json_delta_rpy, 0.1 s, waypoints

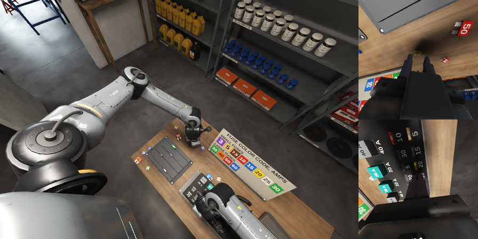R 273 -11 74, 1 0 -100, -98 -19 -1, 4. L 440 255 48, 13 -5 -99, 35 94 0, 31. Base. Camera 196 55 893, 26 40 -88, 84 -55 0

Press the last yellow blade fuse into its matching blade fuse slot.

{"right": {"position": {"x": 0.1, "y": 0.2, "z": -6.3}, "grip": 0.00}, "left": {"position": {"x": 7.9, "y": -5.7, "z": -13.6}}, "base": {"forward": -0.2, "left": 0.2, "turn_left": 0.0}}
